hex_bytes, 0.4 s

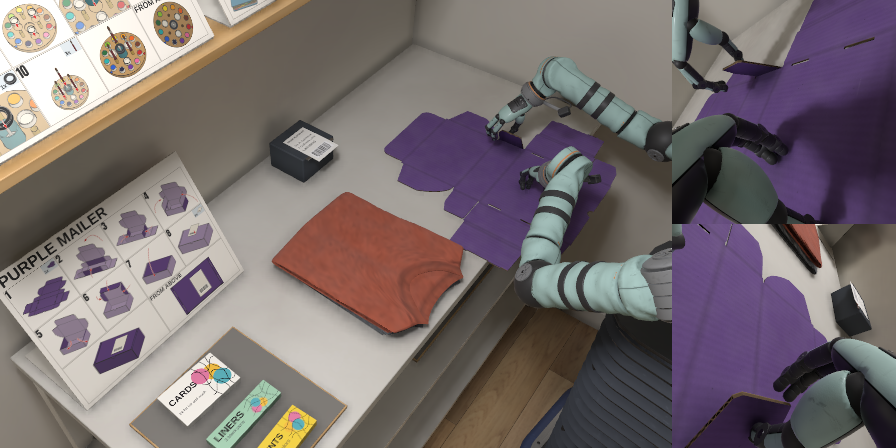R 420 1087 1355, -6 98 20, -95 1 -32, 33, tips 15 18 104, 17 63 105, 4 63 105. L 472 1125 1166, 0 100 0, 30 0 -96, 65, tips 13 -3 105, 18 -79 106, 3 -80 104. Base. Camera 1140, 0 72 69, 100 0 0

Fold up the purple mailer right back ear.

8158527337F27F58209557EF7E0802800800800800800800800800800800800800295800800800800800800800800800800800800
